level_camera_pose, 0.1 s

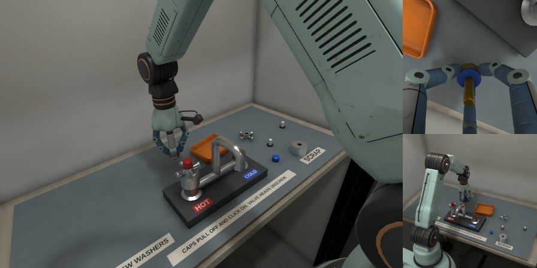R -112 363 517, 1 100 0, -75 0 -66, 27, tips 0 -22 145, 19 10 145, -18 10 145. Base. Camera 456, -4 51 86, 100 8 0
R472591379501600500425500434027t500500500i500500500m500500500 B500500500

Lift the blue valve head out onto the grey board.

R468600380500600500420500440012t500530482i466479472m534480473
